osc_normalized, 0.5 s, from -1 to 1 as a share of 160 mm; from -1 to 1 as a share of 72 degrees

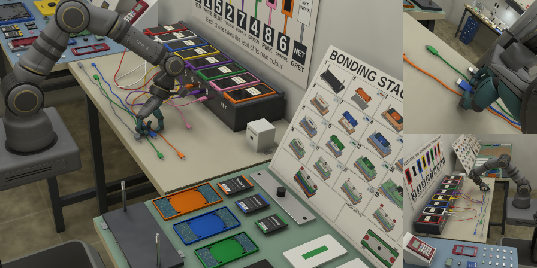R 382 -146 -1, 5 -21 -98, -100 -2 -5, 10, tips 15 23 90, 15 55 90, 5 36 62. Base. Camera -94 -1316 802, 41 74 -54, 88 -47 2

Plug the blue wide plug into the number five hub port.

[-0.004, 0.031, -0.006, 0.000, 0.000, 0.000, 0.68, 0.000, 0.000, 0.000, -0.010, 0.005, 0.003, 0.000, 0.000, 0.000, 0.000, 0.000, 0.000]
